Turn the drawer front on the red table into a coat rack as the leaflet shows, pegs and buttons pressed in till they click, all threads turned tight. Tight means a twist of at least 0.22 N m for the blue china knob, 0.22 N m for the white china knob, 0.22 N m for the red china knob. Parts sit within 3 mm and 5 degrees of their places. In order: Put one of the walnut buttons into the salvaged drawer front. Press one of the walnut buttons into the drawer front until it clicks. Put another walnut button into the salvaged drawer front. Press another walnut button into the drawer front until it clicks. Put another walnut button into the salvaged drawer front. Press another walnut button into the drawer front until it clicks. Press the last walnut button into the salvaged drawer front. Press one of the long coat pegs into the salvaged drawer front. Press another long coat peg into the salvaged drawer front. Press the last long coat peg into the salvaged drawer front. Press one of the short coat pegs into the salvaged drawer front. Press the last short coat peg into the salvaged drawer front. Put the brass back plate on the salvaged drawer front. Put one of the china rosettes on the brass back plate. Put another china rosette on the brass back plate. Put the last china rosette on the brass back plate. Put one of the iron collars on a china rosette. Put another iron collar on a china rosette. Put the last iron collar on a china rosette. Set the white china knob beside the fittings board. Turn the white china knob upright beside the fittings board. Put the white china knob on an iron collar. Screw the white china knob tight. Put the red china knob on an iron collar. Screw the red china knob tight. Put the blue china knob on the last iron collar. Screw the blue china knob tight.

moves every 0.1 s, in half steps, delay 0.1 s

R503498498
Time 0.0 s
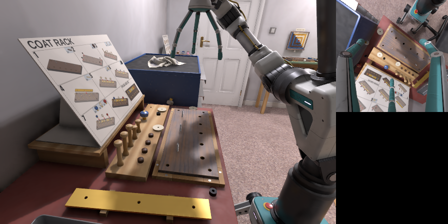C525 R523519428500600500497500400175t500404700i583548700m417548700e570481495

B504503503
B515509509
B525516515
B526518517
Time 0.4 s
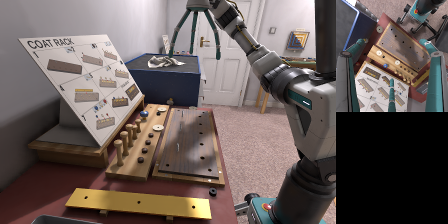C525 R517519423500600499500499400175t500404700i583548700m417548700e561481490

B519513512
hold
hold
hold
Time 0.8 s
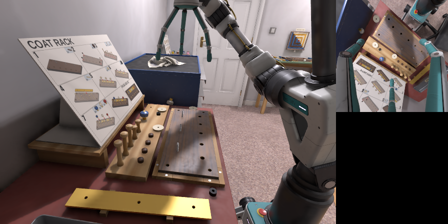C525 R511519414500600500502500400175t500404700i583548700m417548700e554481485

hold
hold
hold
R502496492
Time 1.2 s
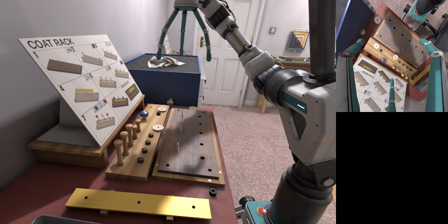C525 R511519416500600500502500400175t500404700i583548700m417548700e554481486

hold
hold
hold
R494518487500498500500t500502500i498499500m502499500
R485538474500494500500t500508500i493496500m507496500
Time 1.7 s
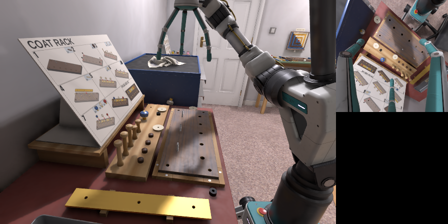C525 R511519416500600500502500400175t500404700i583548700m417548700e554482485

R475558462500490500500t500512500i490494500m510494500
R470564458500486500500t500511500i490495500m510494500
R469568456500484500500t500511500i491495500m509495500
R469568456500484500500t500511500i491495500m510495500
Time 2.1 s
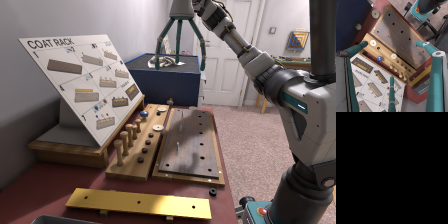C525 R506529409501600500508500400152t500418700i571541700m429541700e548485482

R469570456501484502500t500511500i491494500m509495500
R469570456499486503500t500511500i491494500m509494500e464520479
R469570456498486501500t500511500i491494500m509494500
R469570456498484501500t500511500i490495500m510494500
